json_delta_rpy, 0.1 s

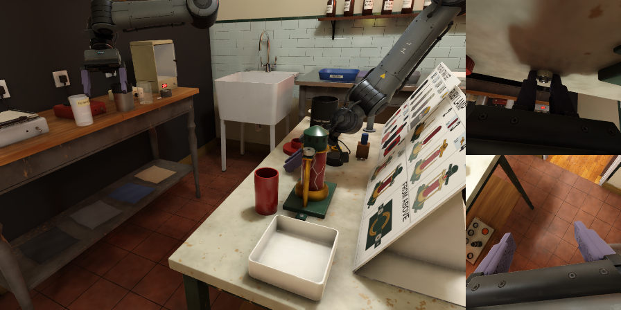R 455 -474 250, 44 37 -82, 64 -77 0, 94. L 273 46 19, 12 -69 -71, 98 18 0, 23. Base. Camera 1062 279 415, -80 -44 -40, -46 89 -4

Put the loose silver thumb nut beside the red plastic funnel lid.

{"left": {"position": {"x": 0.0, "y": 0.0, "z": 3.0}, "grip": 0.19}}
